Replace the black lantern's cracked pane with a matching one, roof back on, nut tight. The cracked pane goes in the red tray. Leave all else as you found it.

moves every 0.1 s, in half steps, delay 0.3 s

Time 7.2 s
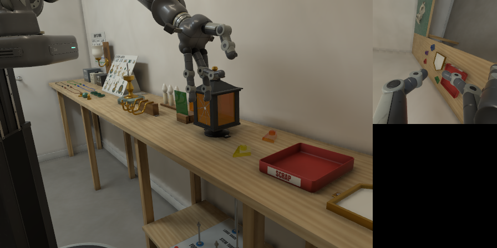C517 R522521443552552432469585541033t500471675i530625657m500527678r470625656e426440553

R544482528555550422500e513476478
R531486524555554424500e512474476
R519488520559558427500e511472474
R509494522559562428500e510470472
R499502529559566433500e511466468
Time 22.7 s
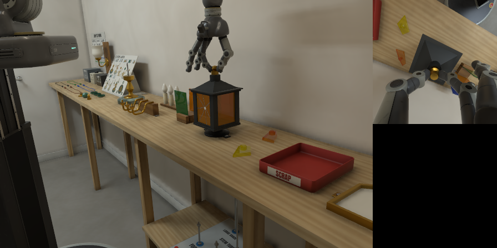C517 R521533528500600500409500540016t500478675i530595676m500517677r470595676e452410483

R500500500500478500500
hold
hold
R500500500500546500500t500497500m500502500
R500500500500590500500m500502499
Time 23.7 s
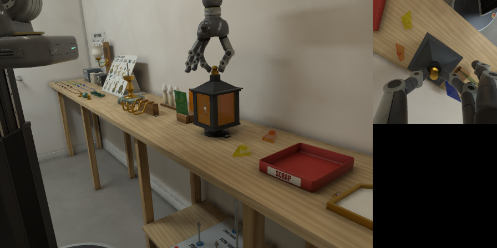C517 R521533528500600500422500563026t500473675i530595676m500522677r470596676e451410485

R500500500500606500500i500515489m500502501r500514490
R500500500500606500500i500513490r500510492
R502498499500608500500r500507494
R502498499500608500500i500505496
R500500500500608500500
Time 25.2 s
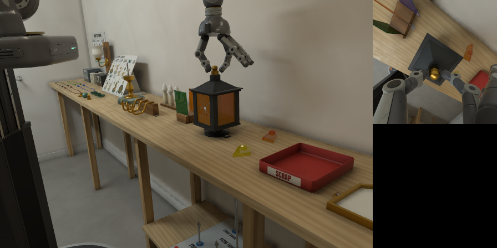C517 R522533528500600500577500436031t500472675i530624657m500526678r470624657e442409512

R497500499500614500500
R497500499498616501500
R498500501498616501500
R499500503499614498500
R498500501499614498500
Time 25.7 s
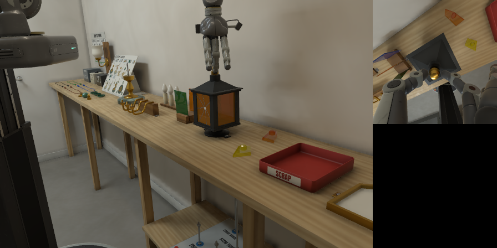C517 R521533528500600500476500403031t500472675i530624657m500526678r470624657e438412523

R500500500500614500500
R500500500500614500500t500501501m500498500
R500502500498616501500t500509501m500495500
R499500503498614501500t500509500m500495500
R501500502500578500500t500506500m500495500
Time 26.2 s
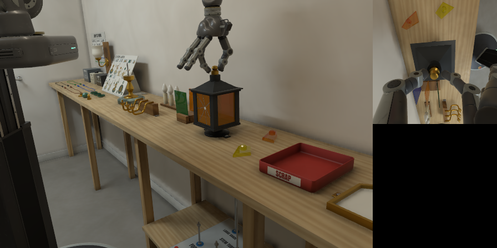C517 R521533528500600500402500479030t500472676i530624657m500526678r470624657e433419535

R499500498500532500500t500500499m500495500
Rt500506498i500499501m500494498r500499501
Rt500515494i500494505m500482492r500494505
R499502498500496500500t500523491i500493506m500472486r500493506
R497500499500462500500t500524490i500492506m500470485r500492506
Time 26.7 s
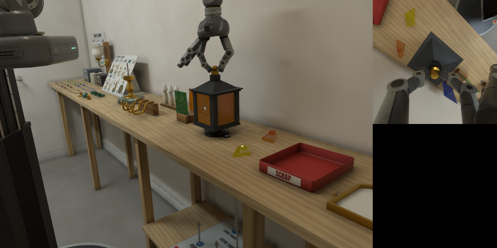C517 R522533528500600500407500537020t500476676i530624657m500520678r470624657e431425542

R497500497500416500500t500524490i500492506m500469485r500492506
R498500496500390500500i500492506r500492506
R498500496500382500500i500492505r500492505
R498500496500380500500t500523490i500492505r500492505
R498500496500382500500i500492505r500492505
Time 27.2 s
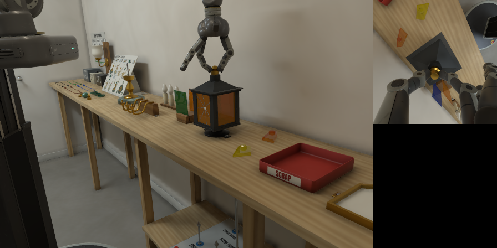C517 R522533528500600500401500485016t500479676i530613666m500518677r470613666e433420536

R500500496500384500500i500492505m500470485r500492505
R501500497500382500500i500492504r500492504
R501500497500382500500
R503500497500384500500i500496501m500469485r500496502
R504500498500384500500i500497501r500496501
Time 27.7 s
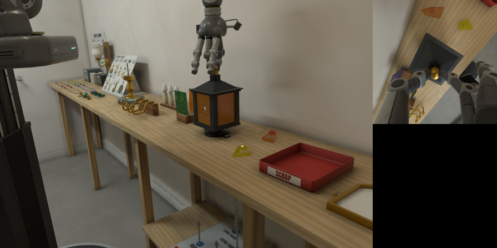C517 R521533528500600500471500404016t500479676i530600674m500519677r470600674e437413524

R504500498501384502500
R504500498503386501500
R504500500502388499500
R503500501500390500500
R503500503500390500500e511496469
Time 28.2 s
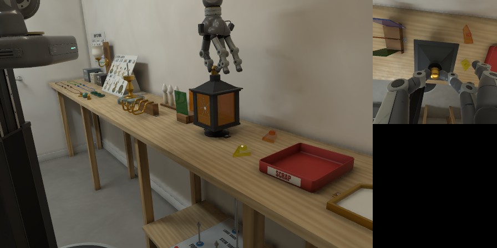C517 R522533528500600500574500433016t500479676i530595676m500518677r470594676e441409512

R503500503503390501500
R502500504501390502500
R502500504500390500500
R500500504500390500500
R500500504501390502500
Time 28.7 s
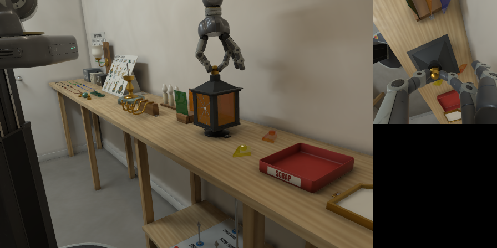C517 R522533528500600500595500532016t500479676i530595676m500518677r470594676e445408503

R499500503501390502500
R497500503501390502500
R497500503500392500500
R497500503500394500500
R496500502500396500500
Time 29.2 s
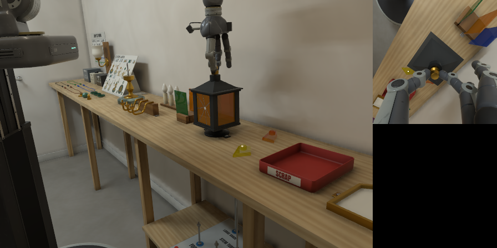C517 R522533528500600500517500599016t500479676i530595676m500519677r470594676e448408493

R496500502501396502500
R496500500499396503500
R496500500498396501500t500521491m500471486
R496500500500394500500t500510496m500485494
R497500497500394500500t500499500m500500501
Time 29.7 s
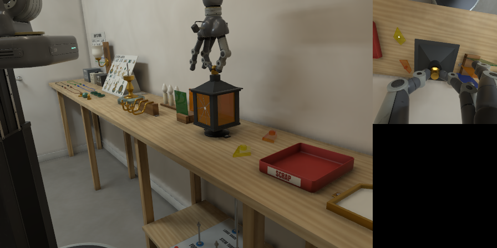C517 R522533528500600500425500566016t500479676i530595676m500518677r470594676e451410484

R497500497500416500500t500499500m500502500
R499500498500460500500t500498500m500503500
R499500498500490500500t500498500
Ri500504498m500502500r500504498
hold
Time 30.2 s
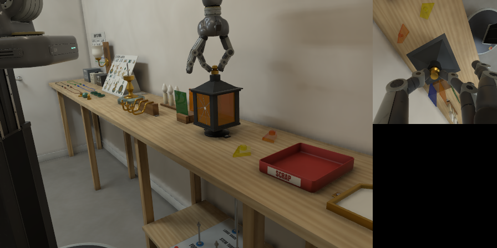C517 R521533528500600500400500492022t500476676i530595676m500521678r470594676e454412478

R500500500500522500500t500497499i500512494m500503500r500512495
R500500500500564500500i500515491m500503500r500514492
R499500503500594500500t500498500i500516490m500503500r500519488
R499500503500604500500i500514490r500517488e488488535
R501500502500606500500i500510492r500513491
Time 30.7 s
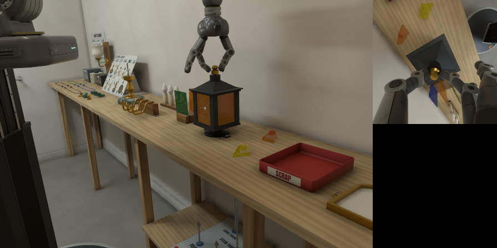C517 R521533528500600500401500515028t500473676i530606670m500524678r470605671e453411480

R503498501500606500500i500508494r500507495
R502500499500604500500
R500500500500604500500i500503498r500501499
R500500500500604500500i500501499
R502498499500606500500
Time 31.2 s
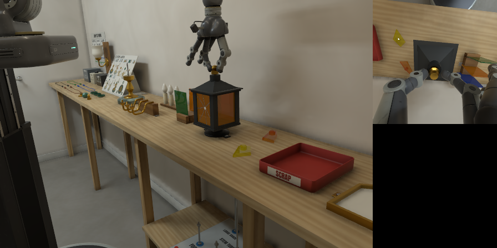C517 R522533528500600500461500592031t500472676i530624658m500526678r470624658e450409489

R502498499500608500500
R500500500500610500500r500502498
R499500498500610500500
R499500498500608500500
R499500498500610500500
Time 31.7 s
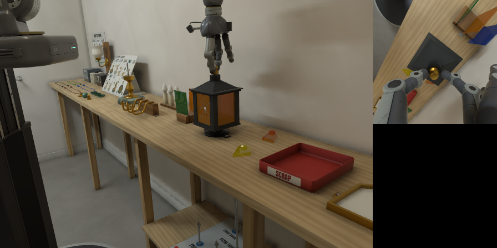C517 R522533528500600500560500580031t500472676i530625657m500526678r470623658e447407497

R499500498498610501500
R499500498498608501500
R500500500500608500500
R500500500499610498500
R499500498499612498500
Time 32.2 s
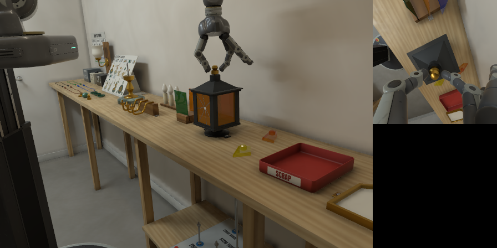C517 R522533528500600500599500487031t500472676i530625657m500526678r470623659e444408506

R497500499500612500500e483510544
R499500498500614500500
R500500500500614500500
R498500501500614500500
R497500499499616498500
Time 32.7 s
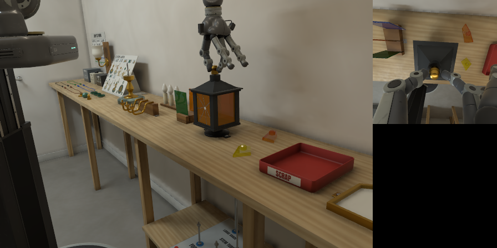C517 R522533528500600500534500406031t500472676i530625657m500526678r470623659e440410518

R498500501499616498500
R498500501500614500500
R500500500500614500500t500505500m500496500r500502498
R500500500498614501500m500491500
R499500503498604501500t500505500m500496500
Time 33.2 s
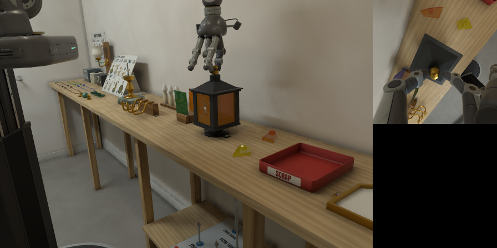C517 R521533528500600501430501429031t500472676i530625657m500526678r470623659e435415529

R501500502500560500500t500505500m500496500
R501502497500518500500t500505498i500499501m500493497r500502498
Rt500515494i500494505m500477491r500499501
R498500496t500524489i500493506m500464482r500496504
R498500496500488500500t500526488i500492506m500462480r500493506
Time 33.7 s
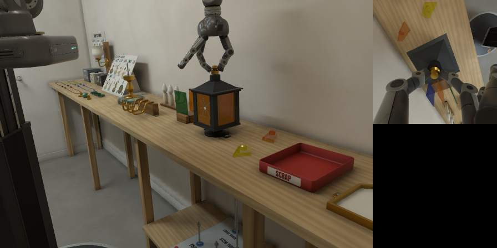C517 R522533528500600500400500493020t500477676i530625657m500520678r470622660e433421537

R500500496500444500500t500526488i500492506m500462480r500492506
R500498496500402500500i500492506m500463480r500492506
R500498496500384500500i500492505r500493505
R500498496500382500500i500492505r500494504
R503498497502382499500i500492505m500464481r500497502
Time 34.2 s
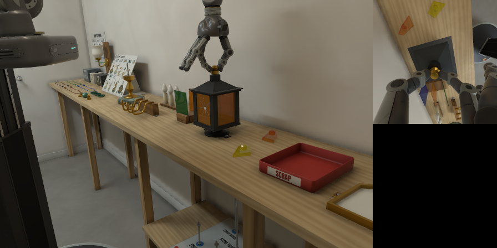C517 R521533528499600500411499455016t500478675i530613666m500518677r470612667e434418533

R503498497502384499500i500492505r500498501
R504498498502384499500i500492504r500498501
R504498498502384499500
R504498500502384499500i500495502r500497502
R504498500502384499500
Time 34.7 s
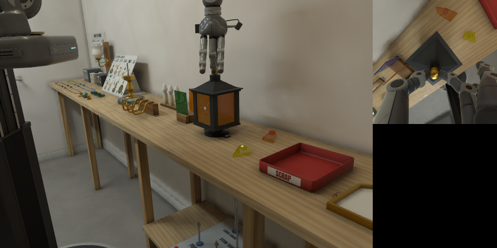C517 R521533528499600500503500400016t500478675i530600674m500518677r470606671e438411521

R503498503502386499500
R503498503502388499500
R503498503501390502500
R502498504501390502500
R502498504503388501500
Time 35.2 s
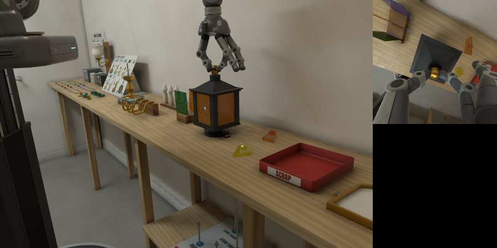C517 R522533528500600499590499457016t500478675i530596676m500518677r470603673e442408509

R500498504503388501500
R500498504501390502500
R498498505500390500500
R497498503500390500500
R497498503499390503500
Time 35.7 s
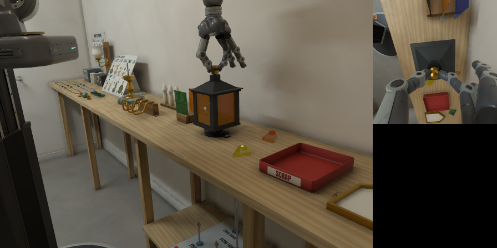C517 R522533528500600500581500559016t500478675i530596676m500518677r470603673e446407499

R496498502499392503500
R496498502501394502500e510504477
R494498500500394500500
R496498500498396501500
R496498500498396501500
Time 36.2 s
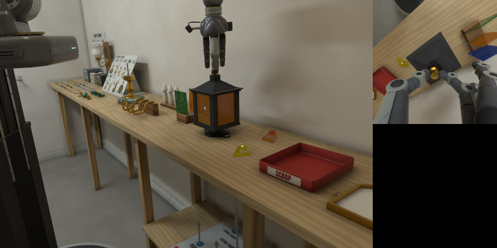C517 R522533528500600501488499599016t500478675i530596676m500518677r470603673e449408491

R495496498498394501500
R497496497500394500500
R498498496500396500500
R499498498500400500500
R499498498500432500500
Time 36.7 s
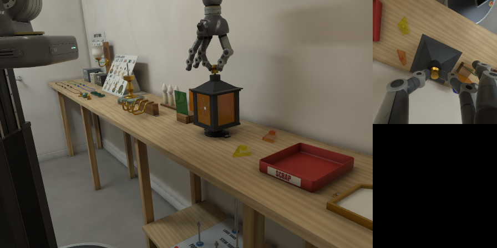C517 R521532528500600500409500542016t500478675i530596676m500518677r470603673e452410483

R499498498500474500500
hold
hold
R500490500500510500500
R500478500500520500500
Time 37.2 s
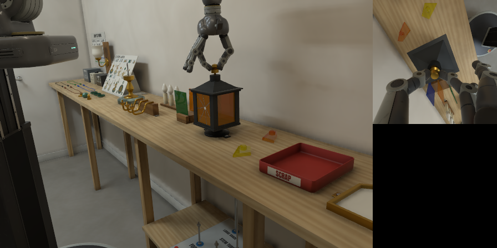C517 R521532528500600500400500492016t500478675i530596676m500518677r470603673e453411479

R496468502500522500500
R488462503500522500500
R461470509500524500500
R430484518498524501500
R403492527498526501500
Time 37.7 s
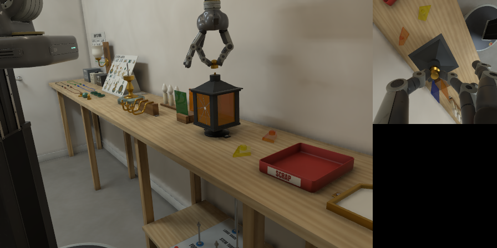C517 R520526528500600500400500508016t500478675i530596676m500518677r470603673e450407479

R389496530500530500500t500525489i500499501m500463480r500501499
R383500530501530502500
R382504528501530502500r500500499
R388522528501534502500r500498501
R400544525501538502500r500496502
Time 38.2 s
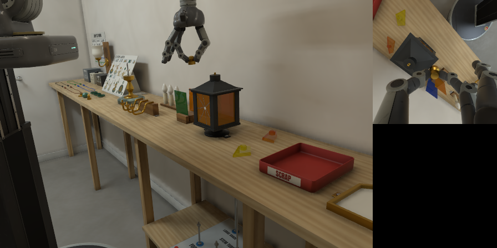C517 R494524535500600500406500534016t500479675i530595676m500518677r470603673e435394483

R424576520499540503500r500495503
R449600512498540501500
R473614507500536500500
R489618505503534501500
R496620500503532501500
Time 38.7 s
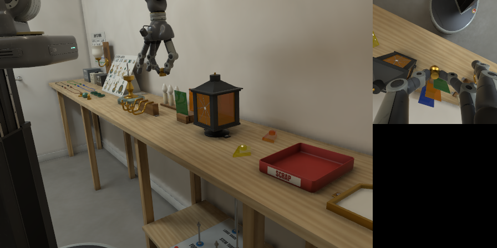C517 R470540541500600499424501565016t500479675i530595676m500518677r470599675e432393493

R499620498500530500500
R500618500499530498500
R503612501501528497500
R502594499501522497500
R503572497501514497500t500519492m500471486
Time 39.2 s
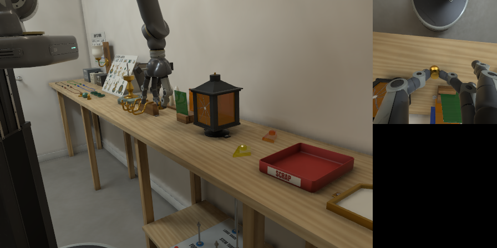C517 R468573542499600499448500585016t500479675i530595677m500518677r470598676e446413511

R502548499t500506498m500490497
R500528500500502500500t500499500m500501500
R502512499t500498500m500502500
Rt500497500m500502500
Rm500502500
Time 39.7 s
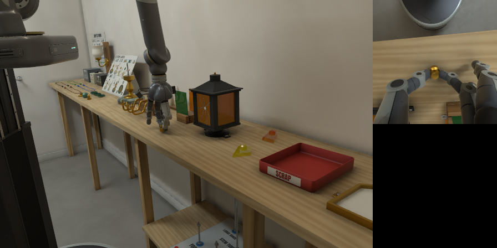C517 R468591542500600500459500591019t500477675i530595677m500520678r470598676e451427520

Rt500498500
R500498500t500497500i500502499m500504500r500502499
R500484500t500488500i500515491m500513500r500514492
R500468500502502499500t500486500i500517491m500515500r500520487
R499446498502514499500i500516490m500512500r500517488
R499428498503530497500i500515489r500513490
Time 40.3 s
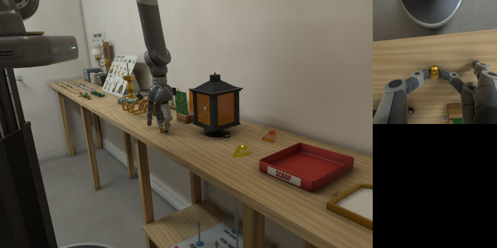C517 R468591542500600500459500591028t500473675i530596676m500524678r470599675e451426520

R500408500507552497500t500497500i500512490r500508493
R497394499510570498500i500509493r500505495e440412464
R500384496512580497500r500502498e428408460
R501384497514586498500r500505496e424414451
R509392494520586501500e428426445
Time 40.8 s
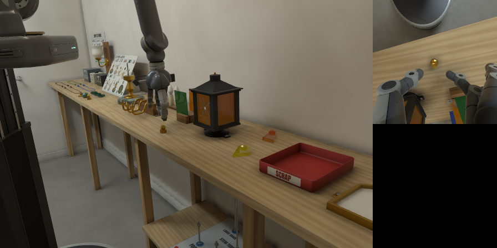C517 R468572542503600504489496599055t500460676i530621660m500538678r470621660e440407512

R520404490522584502500e437438441
R531420485526582500500
R538438482530576501500i500500499
R539460480529558501500
R536478481524542501500i500502498
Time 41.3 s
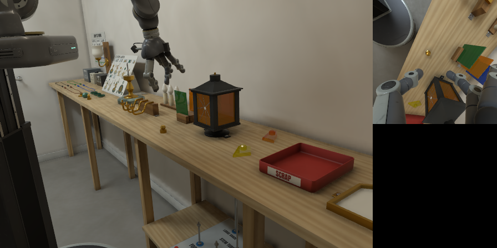C517 R471542540513598516563479575055t500460676i530624657m500538678r470625657e422388497

R533486485522536500500
R531488487522532500500
R529494486520528501500
R528500484520524501500
R529500486520522501500
